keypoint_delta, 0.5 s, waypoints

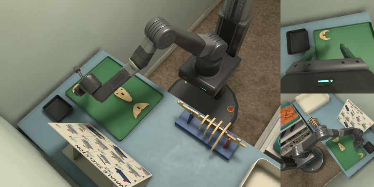R -363 1070 707, -38 81 44, 73 -3 69, 87. Base. Camera 1185, -6 85 52, 100 7 0

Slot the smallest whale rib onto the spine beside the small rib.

R446553526475471516474477518 B500500500
